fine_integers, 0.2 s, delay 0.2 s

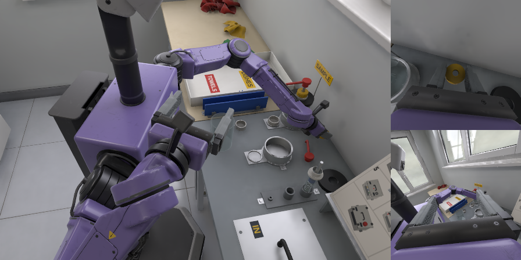R 270 -147 598, 18 98 -7, 98 -18 -7, 94. L 689 364 87, 66 37 -65, 49 -87 0, 44. Base. Camera 346 -527 962, -15 66 -74, 97 23 0
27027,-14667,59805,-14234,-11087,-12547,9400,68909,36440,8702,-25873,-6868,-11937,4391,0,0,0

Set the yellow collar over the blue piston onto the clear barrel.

27046,-14649,59792,-14242,-11083,-12550,9400,66788,27165,16686,-26954,-4621,-12437,3877,-10,0,-4
